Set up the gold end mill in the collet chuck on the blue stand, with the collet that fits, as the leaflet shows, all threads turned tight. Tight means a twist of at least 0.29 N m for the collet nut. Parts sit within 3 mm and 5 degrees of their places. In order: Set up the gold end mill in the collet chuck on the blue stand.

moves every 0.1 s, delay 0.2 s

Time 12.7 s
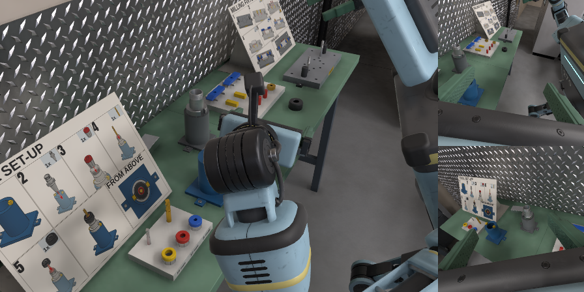C537 R560583504409540486485501599110e665598551 L524596394532532589593507464110e535643314

hold
B500499499
B499495497
B498490495
B498485493
B497481490
B496477488
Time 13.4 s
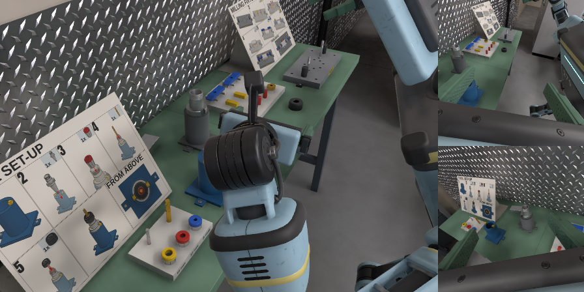C537 R561583506409540487486501599110e667598553 L524596396532532589593507463110e535643317

B496473486
B495469484
B495467482
B494465481
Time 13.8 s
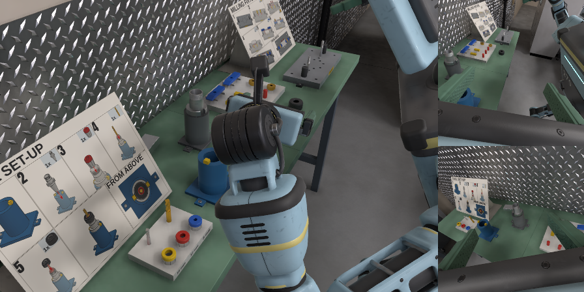C537 R569583517409540490489501599110e676598561 L528596409536532588591507460110e536643330

B494464481
B494463481
B494463481
B494464481
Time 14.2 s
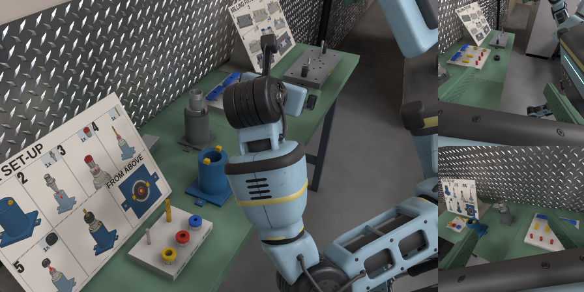C537 R582583535409540495495501600110e691598572 L535596430540532586589507455110e539643349

B494465481
B494467483
B495470484
B496473486
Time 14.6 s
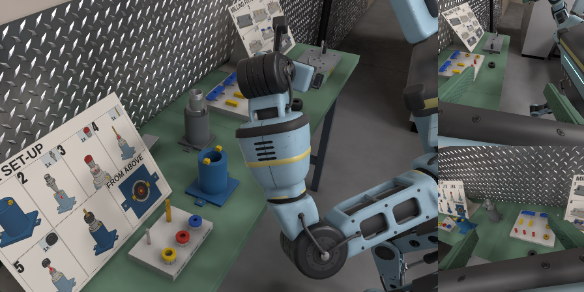C537 R597583553408540500501502600110e707598583 L544596450545532583586507450110e542643370

B496477487
B497481490
B498485492
B498489495
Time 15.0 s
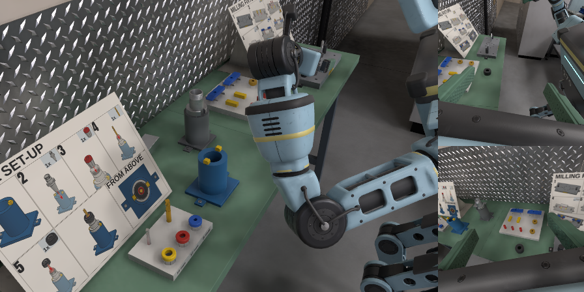C537 R609583566408540504505502600110e721598591 L551596465549532581584507446110e546643385

B499494497
hold
hold
hold
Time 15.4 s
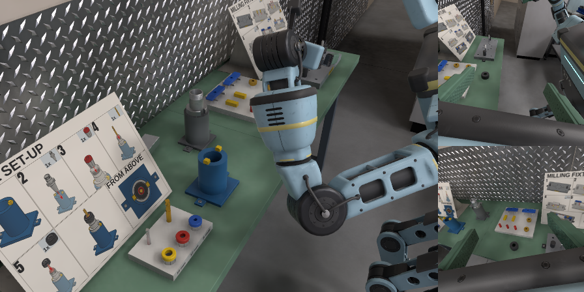C537 R614583571409540506507502600110e726598594 L555595472550532580583507445110e548643391

hold
hold
hold
hold
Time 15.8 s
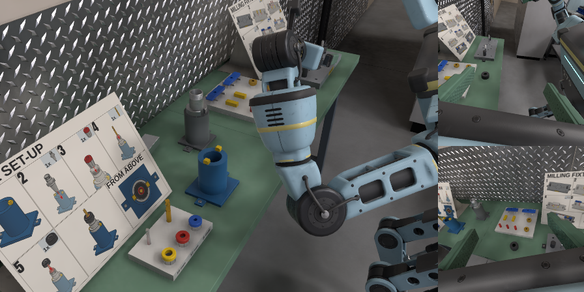C537 R613583570409540506507501600110e726598594 L554596471550532580583507445110e548643391

L496501502500498500500
L493503505499496501500
L488505508498492501500
L484507510497489501500
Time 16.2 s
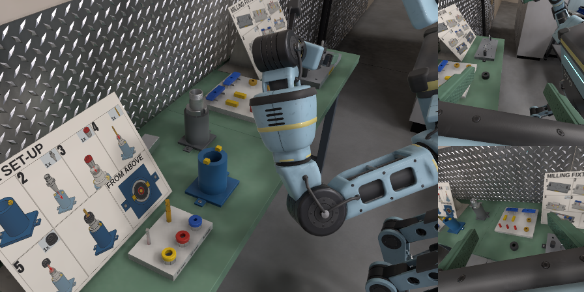C537 R613583570409540506507501600110e726598594 L554596472549532581584507446110e548643391

L480509512496486501500
L477509513495483501500
L476509513495482501500
L477509512495482501500
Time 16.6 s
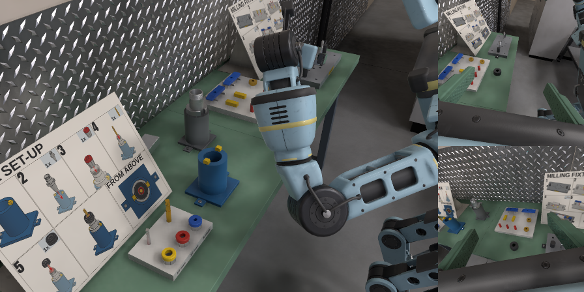C537 R614583570409540506507501600110e726598594 L547599476536536586591507459110e548642389

L478509511495481501500
L479508511495481501500
L480508510495482500500
L480509509495482499500
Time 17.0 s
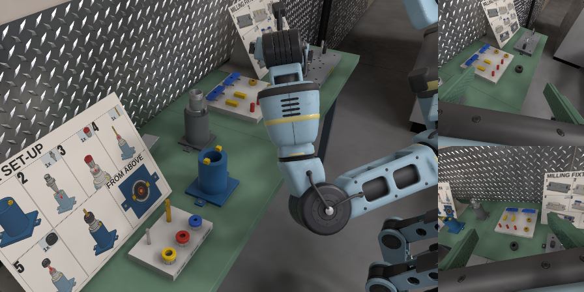C537 R613583570409540506507501600110e726598594 L537603481511544589599506485110e548639387

L480508509495481499500
L481508508495481499500
L482508508495482499500
L483508507495482498500
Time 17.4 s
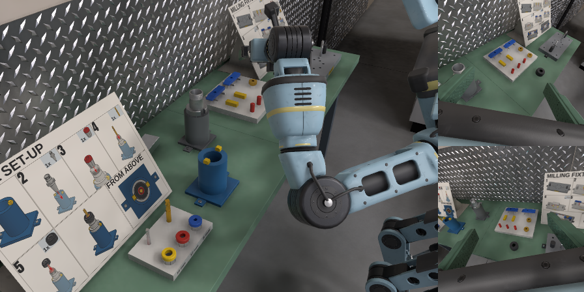C537 R613583570409540506507501600110e726598594 L528606486487551585599505512110e547635388

L483508507495481498500
L483509507495481498500
L483509507495482497500
L484508506496482497500
